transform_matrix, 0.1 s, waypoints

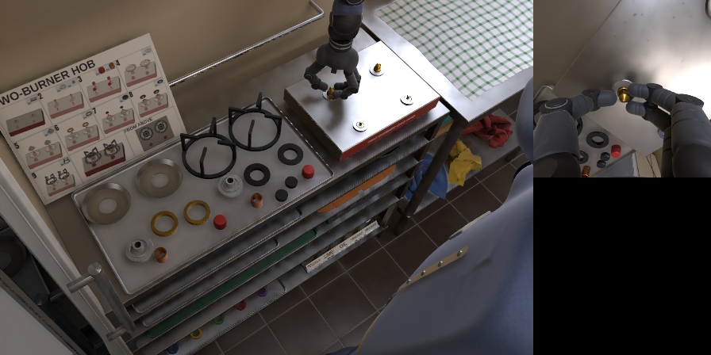R 685 -424 81, 0 0 -100, -87 -50 0, 14, tips 0 -19 158, 15 17 160, -15 17 160. Base. Camera 143 457 1229, 34 -40 -85, -71 -70 4
matrix: 0.501 -0.865 -0.002 0.685 -0.865 -0.501 0.001 -0.424 -0.002 0.001 -1.000 0.081; gripper: 0.014; thumb: 0.000 -0.019 0.158; index: 0.015 0.017 0.160; middle: -0.015 0.017 0.160
base: 0.000 0.000 0.000

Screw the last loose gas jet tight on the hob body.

matrix: 0.818 -0.575 -0.002 0.685 -0.575 -0.818 0.002 -0.424 -0.003 0.000 -1.000 0.081; gripper: 0.013
